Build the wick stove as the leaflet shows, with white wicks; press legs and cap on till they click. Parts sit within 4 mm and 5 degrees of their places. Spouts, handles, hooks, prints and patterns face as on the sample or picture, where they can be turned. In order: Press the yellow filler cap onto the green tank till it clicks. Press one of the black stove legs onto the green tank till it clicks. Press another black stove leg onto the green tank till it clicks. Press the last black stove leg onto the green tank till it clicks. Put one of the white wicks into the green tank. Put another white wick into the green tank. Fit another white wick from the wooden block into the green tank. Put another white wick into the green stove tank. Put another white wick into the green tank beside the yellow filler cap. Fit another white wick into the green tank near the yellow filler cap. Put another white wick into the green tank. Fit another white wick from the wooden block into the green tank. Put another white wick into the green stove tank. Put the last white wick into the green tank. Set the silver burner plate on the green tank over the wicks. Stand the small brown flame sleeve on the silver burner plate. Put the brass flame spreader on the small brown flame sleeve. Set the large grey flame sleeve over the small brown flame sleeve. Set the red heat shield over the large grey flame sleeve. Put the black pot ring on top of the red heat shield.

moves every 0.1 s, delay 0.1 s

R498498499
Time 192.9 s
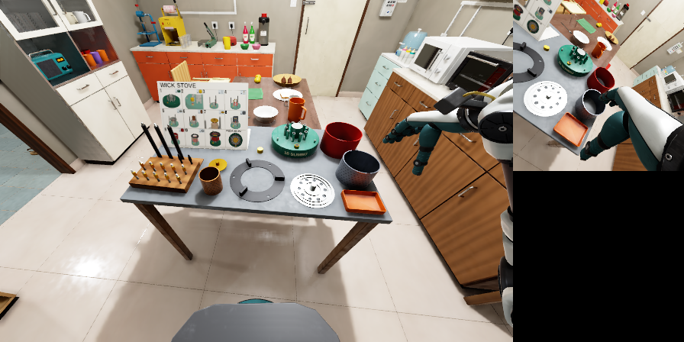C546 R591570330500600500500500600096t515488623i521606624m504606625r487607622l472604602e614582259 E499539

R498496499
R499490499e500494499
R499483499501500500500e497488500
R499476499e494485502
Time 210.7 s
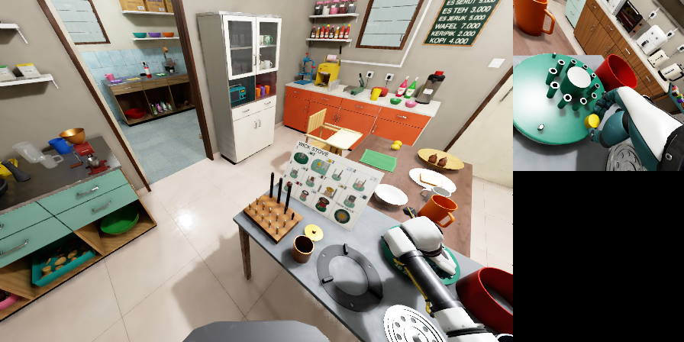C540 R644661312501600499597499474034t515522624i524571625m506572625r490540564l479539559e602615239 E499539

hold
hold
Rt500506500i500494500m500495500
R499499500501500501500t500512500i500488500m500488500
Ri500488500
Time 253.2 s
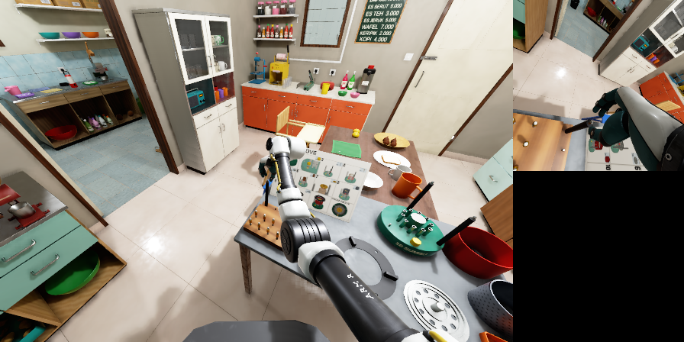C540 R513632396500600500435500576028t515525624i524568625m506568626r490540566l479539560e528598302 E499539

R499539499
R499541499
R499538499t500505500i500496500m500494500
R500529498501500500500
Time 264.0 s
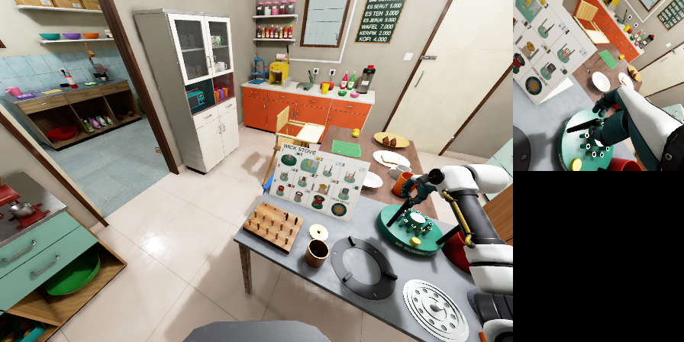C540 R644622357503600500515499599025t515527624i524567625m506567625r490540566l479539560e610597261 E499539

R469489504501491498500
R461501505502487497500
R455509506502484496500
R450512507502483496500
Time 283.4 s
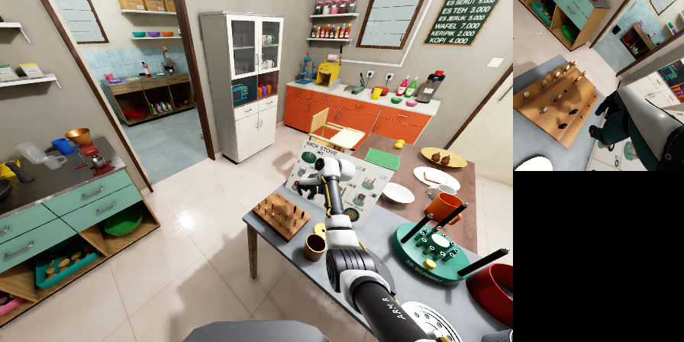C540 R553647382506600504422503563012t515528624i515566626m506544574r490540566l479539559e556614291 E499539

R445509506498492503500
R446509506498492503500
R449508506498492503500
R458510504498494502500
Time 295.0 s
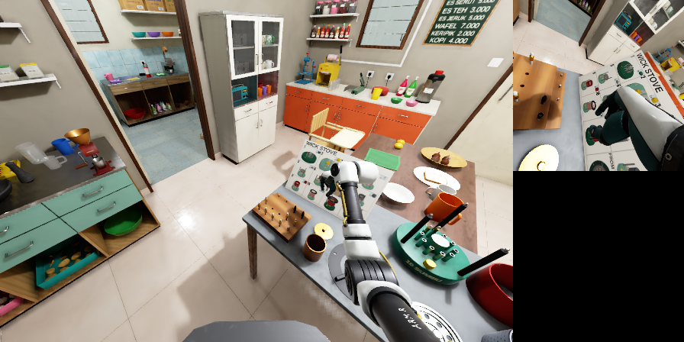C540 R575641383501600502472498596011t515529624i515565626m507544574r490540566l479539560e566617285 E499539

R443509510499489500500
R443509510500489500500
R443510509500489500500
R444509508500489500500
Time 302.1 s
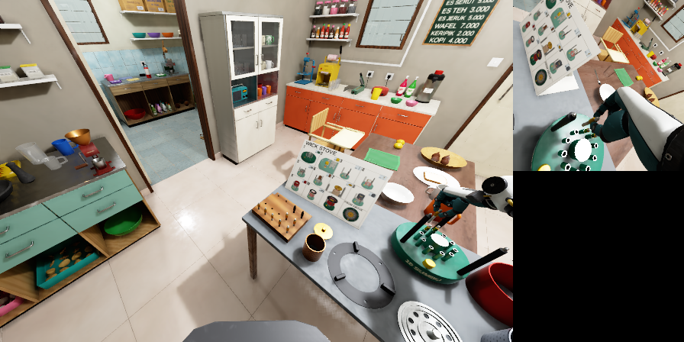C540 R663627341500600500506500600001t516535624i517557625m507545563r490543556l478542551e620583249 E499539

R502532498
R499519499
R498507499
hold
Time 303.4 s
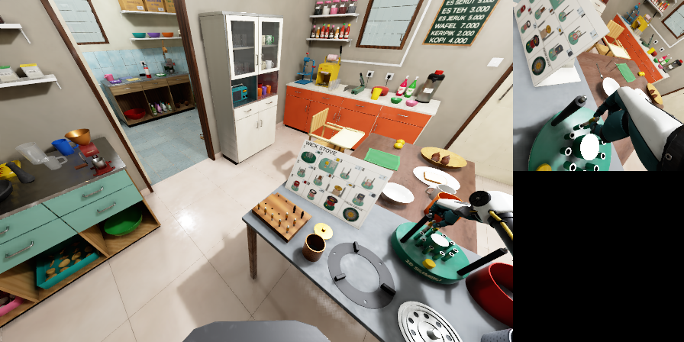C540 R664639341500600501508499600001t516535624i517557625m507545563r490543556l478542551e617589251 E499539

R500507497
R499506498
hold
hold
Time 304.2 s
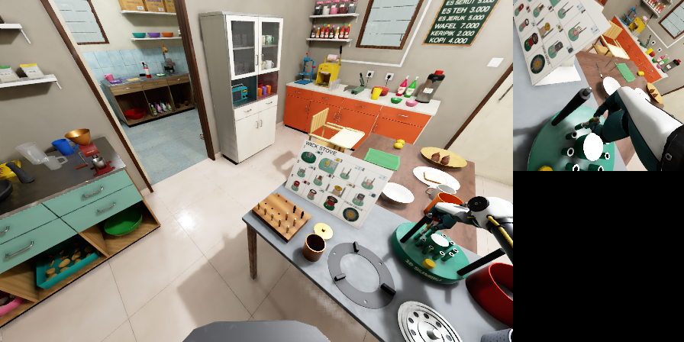C540 R665644340500600503508497600001t516535624i517557625m507545563r490543556l478542551e617591250 E499539

R498523499
R498523499
R498519499
R498512499
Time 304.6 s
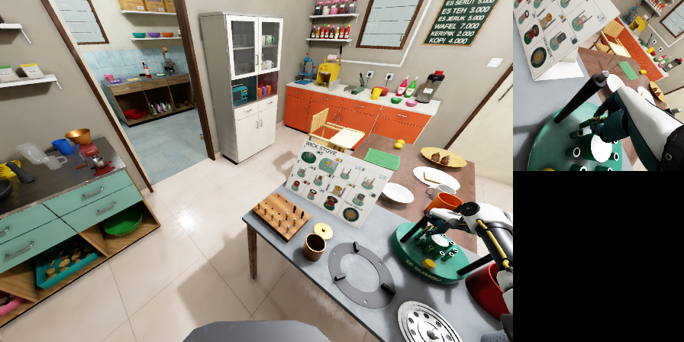C540 R665652341499600503508497600001t516535624i517557625m507545563r490543556l478542551e614595253 E499539

Rt502508498i501493498
R498501498t500503499i500498499
R498498499t500499500i500501500
R498497499t500496500i500503500
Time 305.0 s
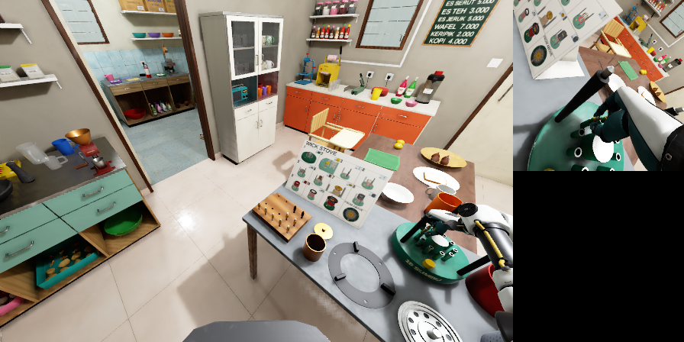C540 R666653341500600503508497600001t515535624i516557625m507545563r490543556l478542551e614595255 E499539

Rt500496500i500504500
Rt500497500
Rt500499500i499504500m500500502r500499502l500499501
Rt500499500m500500504r500497503l501497503
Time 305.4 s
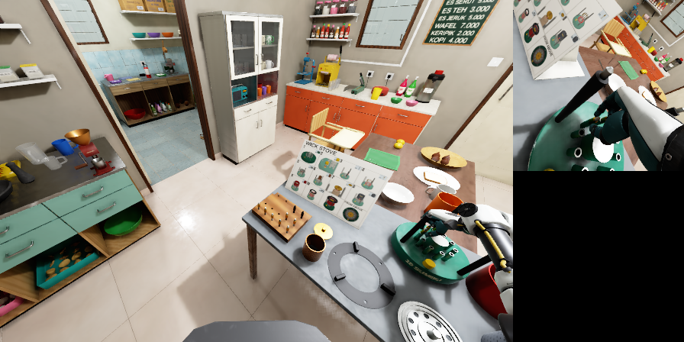C540 R665653340499600503508497600007t515531624i516561625m507545563r490543556l478542551e613595253 E499539

R498492499500499500500i499502500m500499504r500498506l501498506
R498481499500498500500m500499507r500499504l501498505
R499467499500498500500t500499501r500500503l500500502
R498457498500497500500m499501504r500500502l500500502
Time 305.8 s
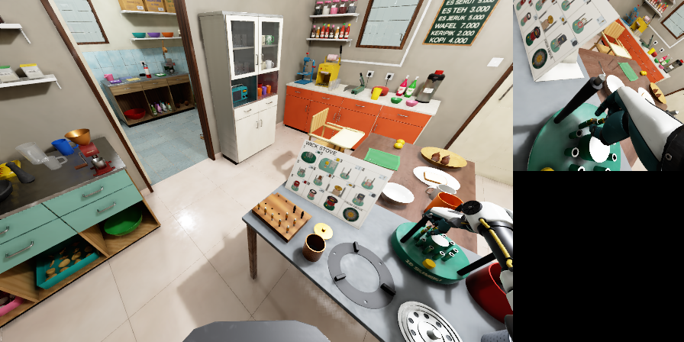C540 R665648340499600503507497600009t515530624i515564625m507544569r490541561l479539556e614594253 E499539

R496451499500497500500t500498500i500501500m499500502r500500502
R493450501500497500500t500499500m500500502r500500502
R487453504500497500500m500500502r500500502l500500502
R480456507500496500500m500500502r500500502
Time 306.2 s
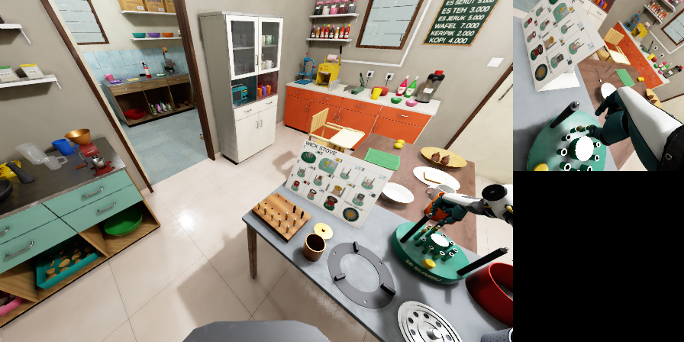C540 R664629341500600503503497600011t515528624i516565625m506544573r490541564l478539558e619585249 E499539

R470465510500494500500r500500502
R462475514500491500500l501500501
R455488517500488500500
R450499520500486500500
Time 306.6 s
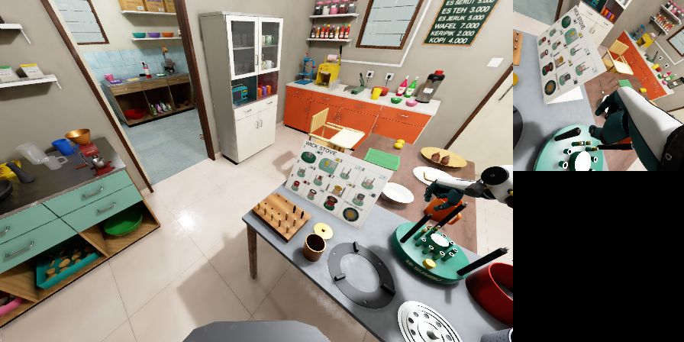C540 R651617346500600503492497600011t515528624i516565625m506544574r490540566l479539560e621580249 E499539

R447507522500485500500
R446511522500487500500
R447512521500488500500
R447512521499489500500
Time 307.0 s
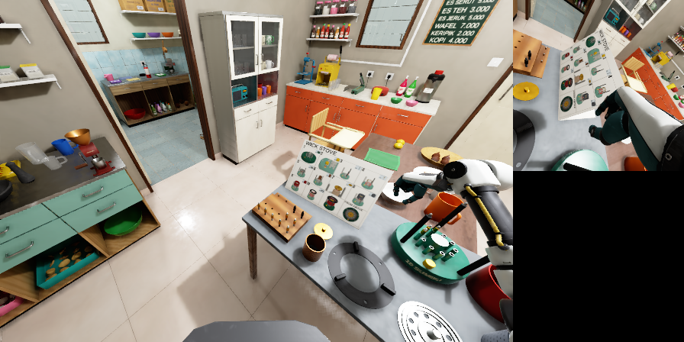C540 R630621355499600502473497596011t515528624i516565625m506544574r490540566l479539560e614591257 E499539

R446513521500489500500
R446513519500490500500
R446513518500490500500
R446512517500489500500
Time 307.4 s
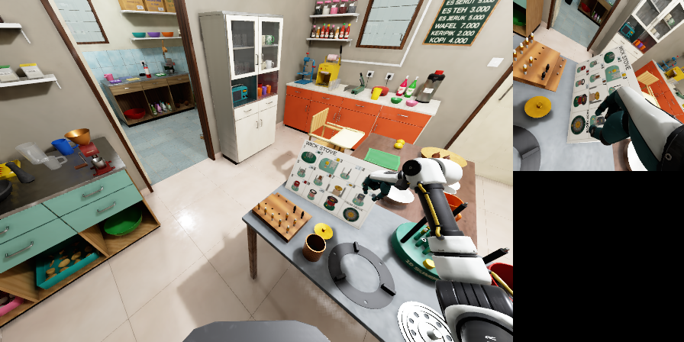C540 R609626364499600502459498591011t515528624i516565625m506544574r490540566l479539560e602603268 E499539

R445512516500489500500
R445512515500489499500
R445512514500489499500
R445512513500490500500
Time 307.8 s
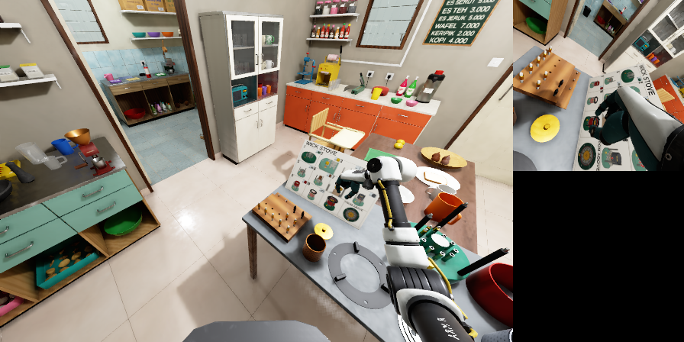C540 R587632371499600501445499584011t515528624i516565625m506544574r490540566l479539560e586611278 E499539

R444512512500490500500
R444512511500489500500
R445512510500489500500
R444512509500489500500
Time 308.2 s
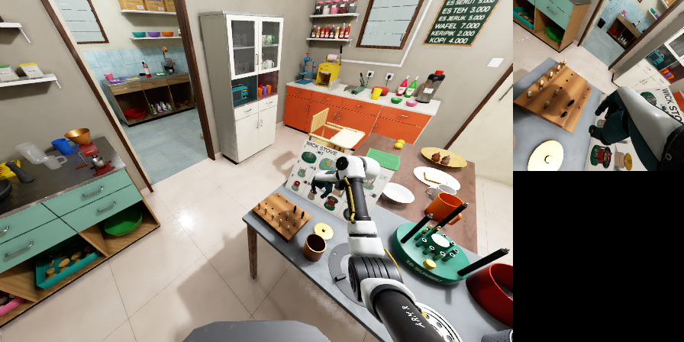C540 R565638376499600501433499574011t515528624i516565625m506544574r490540566l479539560e568615286 E499539

R443512508500490500500
R443512508500490499500
R444512507500490499500
R444512506500489500500
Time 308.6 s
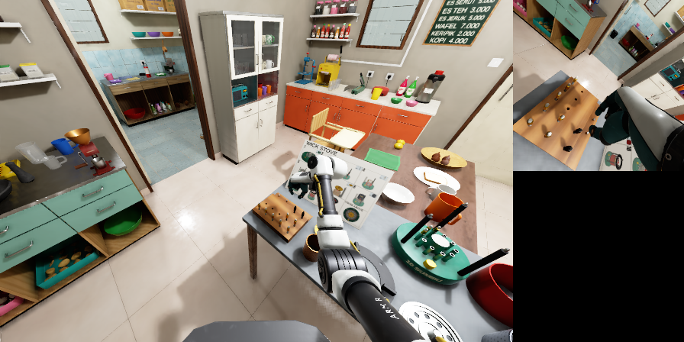C540 R542644380500600500423500563011t515528624i516565625m506544574r490540566l479539560e551615291 E499539

R444512506501489500500
R444512507500489500500
R446511507500490500500
R448510506500489500500
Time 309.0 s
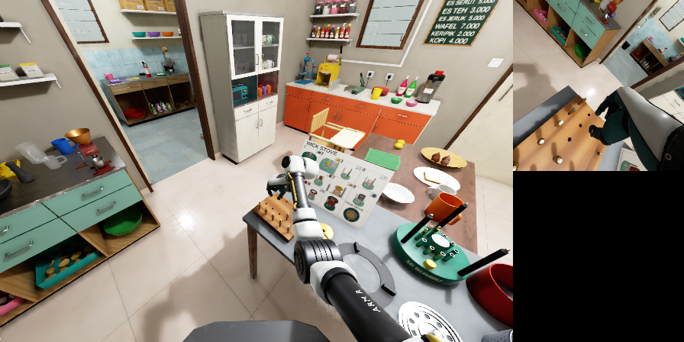C540 R519649384499600500414500551011t515528624i516565625m506544574r490540566l479539560e537610295 E499539

R458512504501491500500
R472515502
R486514500
hold
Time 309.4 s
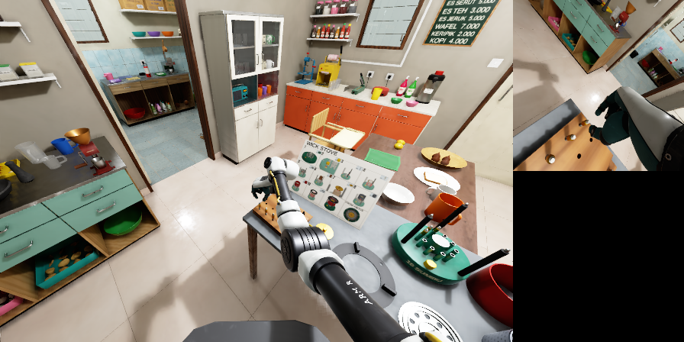C540 R505656385500600500409500542011t515528624i516565625m506544574r490540566l479539560e529603299 E499539

hold
hold
R499499499
hold
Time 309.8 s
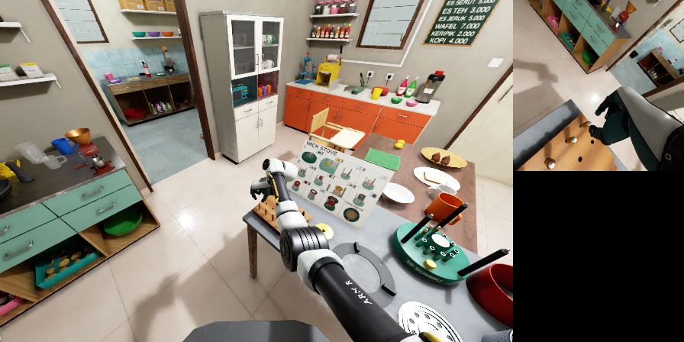C540 R504657386499600500409499542011t515528624i516565625m506544574r490540566l479539560e528603299 E499539

hold
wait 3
R500499499
hold
R500498499
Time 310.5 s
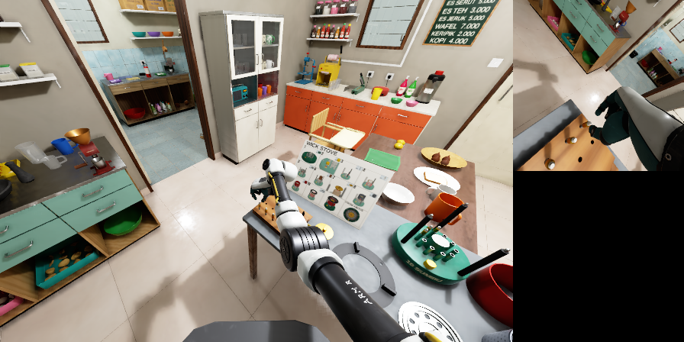C540 R504657386499600500409499542011t515528624i516565625m506544574r490540566l479539560e528603299 E499539

hold
hold
R499508498
R499518498500499499500t500505500i500496500
R499520498
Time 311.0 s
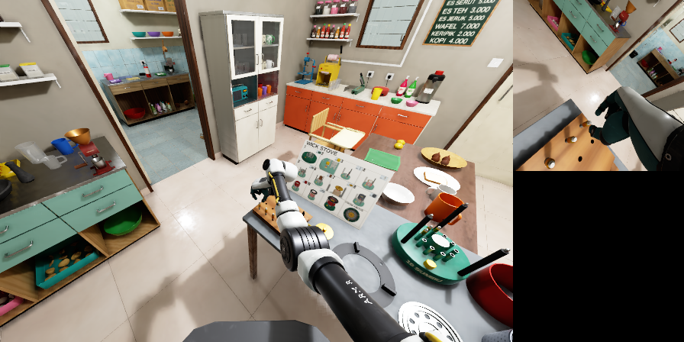C540 R504658386499600500409499542011t515528624i516565625m506544574r490540566l479539560e528603299 E499539

R499514499t500505500i500496500
R499507499t500505500i500496500
R499502499t500504500i500496500
Rt500504500i500495500
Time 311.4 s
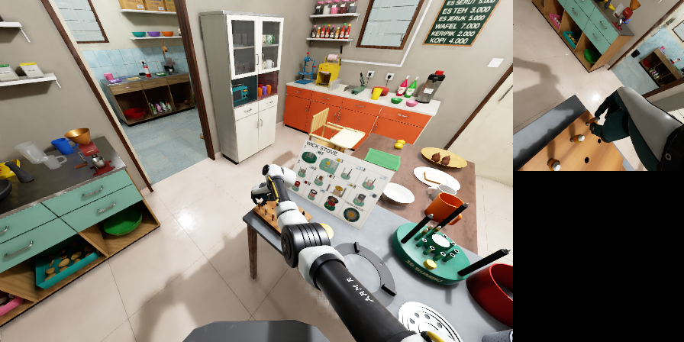C540 R504665385500600500409500541003t515534624i516561625m506544574r490540566l479539560e528601301 E499539

Rt500502499i500498499
Rt500506498i501494498m500500498r500500499l500500499
Rt501510496i502491496m500500497r500500497l500500497
Rt501512496i502490496
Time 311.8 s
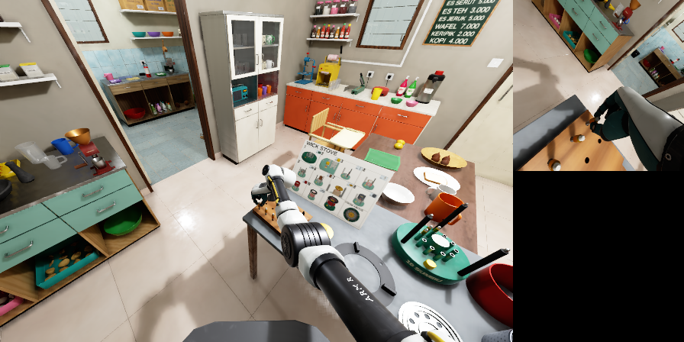C540 R504665386500600500409500541001t515535624i516559625m506544574r490540566l479539560e529601301 E499539

Ri502490496m500500497r500500497
Ri501490497m500500497r500500497l501501498
R499491499m500500497l501501498
R499480499t502511497m500500497r500500497l501501498
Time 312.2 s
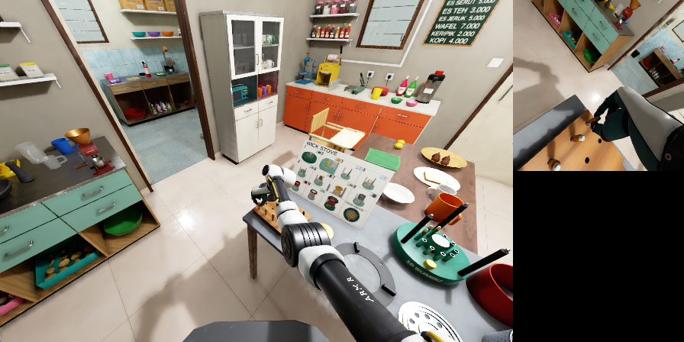C540 R504665386500600500409500541000t515536624i516558625m506544570r490540562l479540556e529601301 E499539

R505471498500501500500m500500497r500500497l500500498
R515467495500503500500
R530468493500504500500m500500497r500501497l500500498
R543473491499506500500
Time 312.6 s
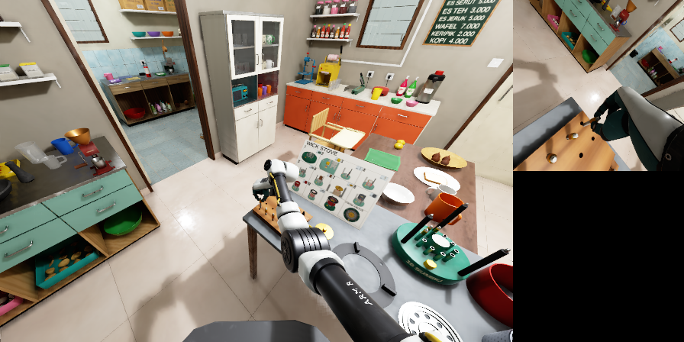C540 R507656385500600501410500543000t515536624i516558625m506544567r491540559l479540554e529604298 E499539

R552478490499507500500
R554480489499507500500m500501498r499501499l500501499
R553479489500507500500
R552479489500507500500
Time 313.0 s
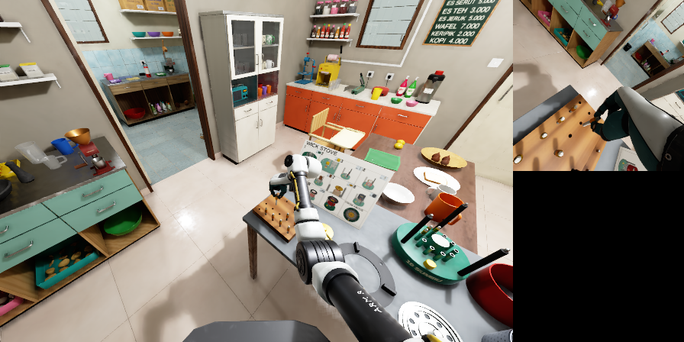C540 R527646381500600500414500551000t515537624i516558625m506545565r490541557l479541552e540611294 E499539

R553479489500508500500
R553479489499508500500
R553479489499507500500
R553478488500507500500
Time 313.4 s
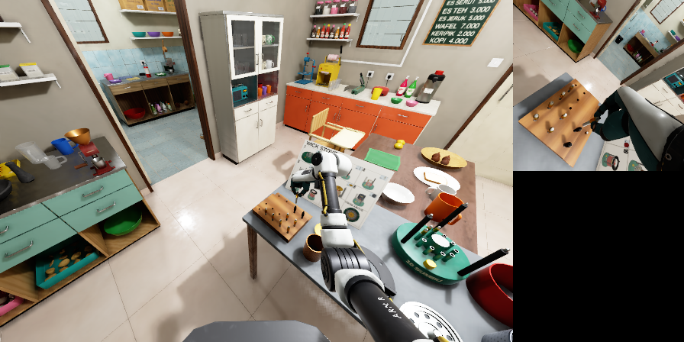C540 R548638377500600500420500560000t515537624i516558625m506545563r490542556l478541552e555614291 E499539

R553478487500508499500
R552479485500508499500
R551479484500507500500
R551478484500507500500
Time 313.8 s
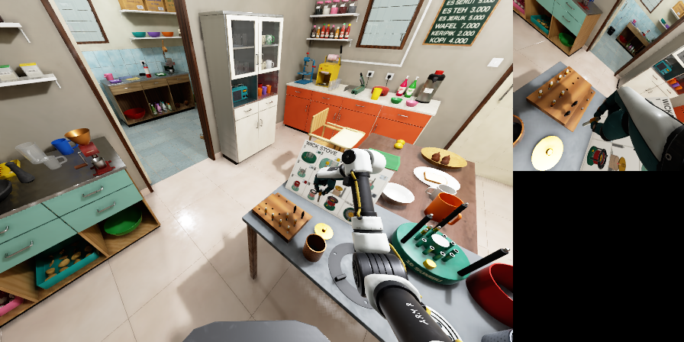C540 R570630372500600500427500568000t515537624i516558625m506545563r490542556l478541552e573612286 E499539

R552478483500507500500
R551479482500508500500
R550479481500508500500
R550478480500507500500
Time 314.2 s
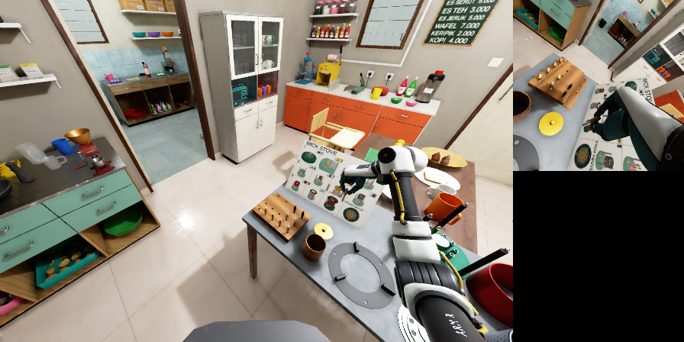C540 R592622365500600500435500576000t515537624i516558625m506545563r490542556l478541552e591606279 E499539

R550478478500507500500
R549478478500508500500
R549478477500508500500
R549479476500507500500t503511497m500500499r500501499l500501499
